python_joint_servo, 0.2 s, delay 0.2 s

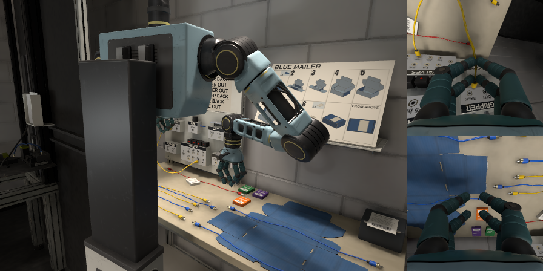R joints 18 43 -60 125 36 -93 -15, 293 -135 156, 0 0 -100, 16 99 0, 15, tips 19 -16 131, 19 15 131, -19 16 131, -19 -15 131. L joints 21 33 -9 99 23 -102 -80, 516 381 259, 22 21 -95, -6 98 20, 0, tips 18 9 130, 19 -6 129, -19 -8 129, -19 8 130. Torso joints 933. Base. Camera -529 -521 520, 83 52 -21, 53 -85 2
right.servo_j([0.306, 0.758, -1.041, 2.190, 0.632, -1.631, -0.267])
right.gripper.move(0.015)
right.move_thumb(0.019, -0.016, 0.131)
right.move_index(0.019, 0.015, 0.131)
right.move_middle(-0.019, 0.016, 0.131)
right.move_ring(-0.019, -0.015, 0.131)
left.servo_j([0.360, 0.584, -0.153, 1.720, 0.395, -1.779, -1.388])
left.gripper.move(0.000)
left.move_thumb(0.018, 0.009, 0.130)
left.move_index(0.019, -0.006, 0.129)
left.move_middle(-0.019, -0.008, 0.129)
left.move_ring(-0.019, 0.008, 0.130)
torso.move(0.933)
base.move(0.000, 0.000, 0.000)

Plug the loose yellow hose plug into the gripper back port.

right.servo_j([0.306, 0.764, -1.041, 2.194, 0.636, -1.630, -0.274])
right.move_thumb(0.019, -0.015, 0.132)
right.move_ring(-0.019, -0.016, 0.131)
left.servo_j([0.375, 0.578, -0.165, 1.702, 0.385, -1.766, -1.387])
left.move_thumb(0.018, -0.005, 0.123)
left.move_index(0.019, 0.012, 0.118)
left.move_middle(-0.019, 0.012, 0.119)
left.move_ring(-0.019, -0.012, 0.119)
